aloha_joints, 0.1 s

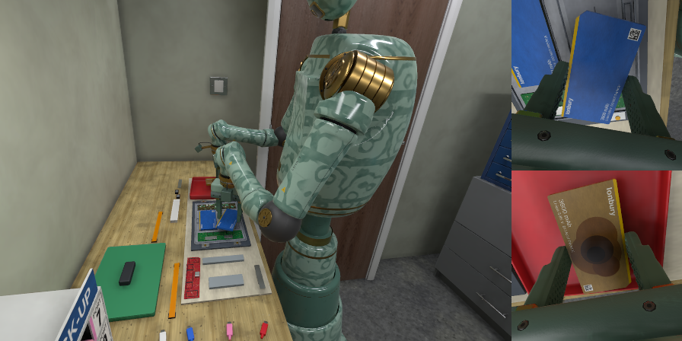R joints 12 24 -22 103 73 -128 56, 375 -244 51, -1 1 -100, 26 -97 -1, 55. L joints 23 15 -60 107 74 -131 13, 295 46 59, 0 0 -100, -99 16 0, 55. Torso joints 475. Base. Camera 215 784 549, 1 -92 -40, -100 -3 6
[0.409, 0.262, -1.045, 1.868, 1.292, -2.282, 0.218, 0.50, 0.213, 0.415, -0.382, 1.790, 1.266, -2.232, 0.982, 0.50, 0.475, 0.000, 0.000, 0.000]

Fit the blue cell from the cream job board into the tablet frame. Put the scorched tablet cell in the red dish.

[0.396, 0.177, -1.034, 1.799, 1.235, -2.279, 0.426, 0.43, 0.213, 0.420, -0.361, 1.774, 1.257, -2.225, 1.028, 0.43, 0.475, 0.000, 0.000, 0.000]
